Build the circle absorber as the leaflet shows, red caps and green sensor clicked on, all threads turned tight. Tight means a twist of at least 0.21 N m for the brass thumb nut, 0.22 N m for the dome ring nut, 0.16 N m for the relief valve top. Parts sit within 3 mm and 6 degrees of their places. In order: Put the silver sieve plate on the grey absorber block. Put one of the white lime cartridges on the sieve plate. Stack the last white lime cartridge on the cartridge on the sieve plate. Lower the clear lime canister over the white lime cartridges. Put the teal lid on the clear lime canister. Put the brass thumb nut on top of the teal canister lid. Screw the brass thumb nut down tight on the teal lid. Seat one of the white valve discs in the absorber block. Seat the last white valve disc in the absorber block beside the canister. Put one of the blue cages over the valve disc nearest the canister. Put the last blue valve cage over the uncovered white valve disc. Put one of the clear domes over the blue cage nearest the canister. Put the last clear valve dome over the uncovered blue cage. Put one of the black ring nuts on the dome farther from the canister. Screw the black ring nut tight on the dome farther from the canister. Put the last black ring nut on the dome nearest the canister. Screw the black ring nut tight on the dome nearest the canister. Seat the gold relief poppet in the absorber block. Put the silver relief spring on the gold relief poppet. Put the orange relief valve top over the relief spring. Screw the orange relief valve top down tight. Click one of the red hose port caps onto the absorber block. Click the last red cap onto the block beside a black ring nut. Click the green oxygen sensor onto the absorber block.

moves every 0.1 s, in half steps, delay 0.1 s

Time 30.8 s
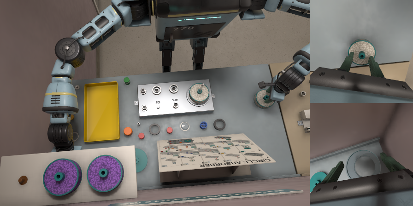C572 R406754251500579438400501501110e411699361 L628771340500600500528500596045e676691395

hold
hold
R502504507 L501508501500498500497
R502510513 L506518503500498497493
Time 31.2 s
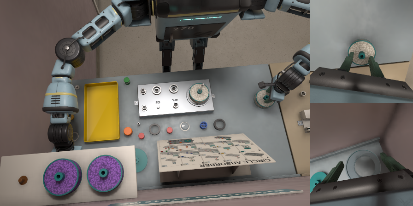C572 R406754251500579438400501501110e411699361 L628772340500600500528500596045e676691395

R501516511 L504520501
R500520506 L500518500
R500518500499500499500 L500514500
R501514499 L500510500
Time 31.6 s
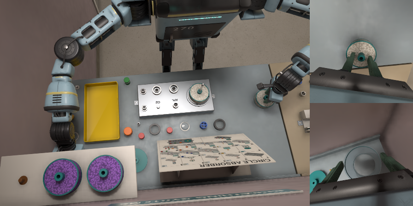C572 R406758253500579438400501501110e410700363 L628776340501600501527499596038e676692394

hold
L500502500500500500497
R500500500500500500490 L500500500500500500475
R500500500
